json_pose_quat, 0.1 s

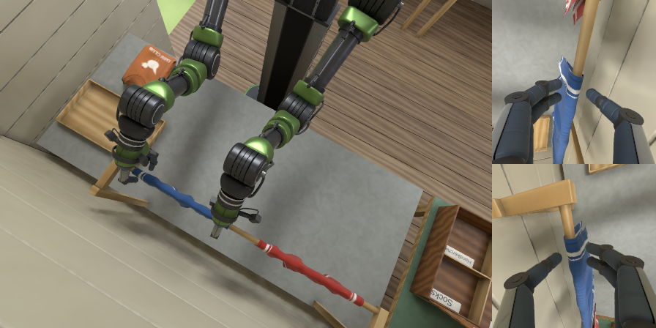R 801 -105 441, 24 1 -97, -97 4 -24, 36, tips 0 -27 145, 12 26 146, -12 26 146. L 797 165 440, 24 1 -97, 96 11 24, 36, tips 0 27 146, 12 -26 147, -12 -26 147. Base. Camera 797 199 1157, -23 -8 -97, -51 86 5
{"right": {"position": [0.801, -0.105, 0.441], "rotation": [0.091, -0.687, 0.716, -0.081], "gripper": 0.036, "thumb": [0.000, -0.027, 0.145], "index": [0.012, 0.026, 0.146], "middle": [-0.012, 0.026, 0.146]}, "left": {"position": [0.797, 0.165, 0.440], "rotation": [0.088, 0.662, 0.740, 0.083], "gripper": 0.036, "thumb": [0.000, 0.027, 0.146], "index": [0.012, -0.026, 0.147], "middle": [-0.012, -0.026, 0.147]}, "base": [0.000, 0.000, 0.000]}

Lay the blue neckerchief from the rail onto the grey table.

{"right": {"position": [0.803, -0.105, 0.431], "rotation": [0.091, -0.687, 0.717, -0.080]}, "left": {"position": [0.798, 0.165, 0.430], "rotation": [0.089, 0.661, 0.740, 0.083], "thumb": [0.000, 0.028, 0.146], "middle": [-0.012, -0.026, 0.146]}}
